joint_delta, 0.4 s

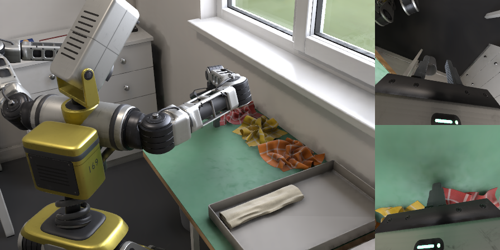R joints 94 32 -108 68 99 -77 79, 557 -220 13, 1 0 -100, 70 72 0, 0. L joints 125 53 -123 111 107 -79 20, 409 244 111, 0 0 -100, 51 86 0, 41. Torso joints 296. Base. Camera -849 -681 875, 80 33 -50, 36 -93 -5

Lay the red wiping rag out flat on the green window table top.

R509527488577492512549500 L498500499500498502500500 T502 B500500500
